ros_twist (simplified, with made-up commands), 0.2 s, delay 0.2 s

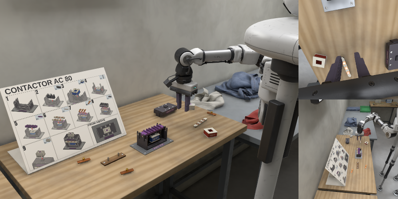R 623 100 966, 3 -7 -100, 94 33 0, 30. Base. Camera -334 789 1465, 82 -44 -37, -47 -88 2

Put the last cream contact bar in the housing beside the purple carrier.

twist: {linear: {x: 0.041, y: -0.248, z: -0.051}, angular: {x: 0.09, y: 0.04, z: 0.11}}
gripper: {position: 0.030}
cmd_vel: {linear: {x: 0.000, y: 0.000}, angular: {z: 0.00}}
